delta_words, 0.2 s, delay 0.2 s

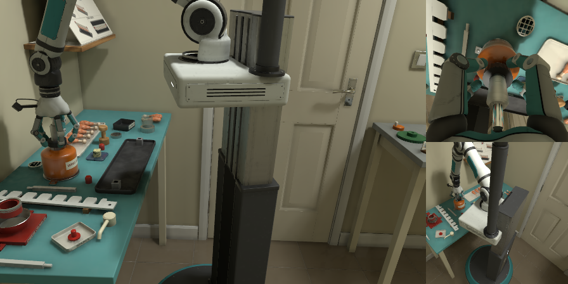R -495 460 1031, 0 100 -1, 57 0 82, 66, tips 0 -40 146, 39 -13 146, 24 33 146, -24 34 146, -39 -13 146. Base. Camera 591, 2 40 92, 100 -5 0

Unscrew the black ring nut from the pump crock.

R right 1 down 1 cw 47 close 1t500500500i500500500m500500500r500500500l499500500 B500500500
